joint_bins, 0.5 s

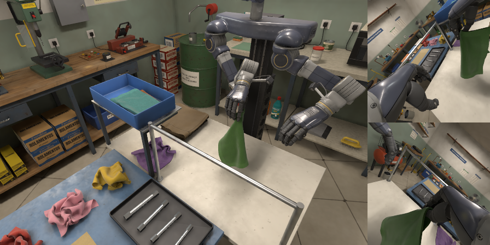R joints -77 49 25 87 -47 -77 20, 454 211 308, 33 10 -94, 90 28 34, 0, tips 16 39 125, 22 51 126, 3 47 125, -13 47 121, -28 49 109. L joints 93 72 -65 91 101 -76 -38, 439 436 311, 15 -9 -98, -85 50 -18, 62, tips 15 -8 124, 21 -85 125, 4 -85 125, -12 -86 121, -28 -88 109. Torso joints 627. Base. Camera 1137 610 845, -55 -59 -58, -71 70 -5

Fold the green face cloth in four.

125 123 128 141 121 115 130 0 128 128 128 128 128 128 128 128 128 128 128 128 128 128 128 129 125 127 129 127 128 126 165 128 128 128 128 128 128 128 128 128 128 128 128 128 128 128 128 128 128 128
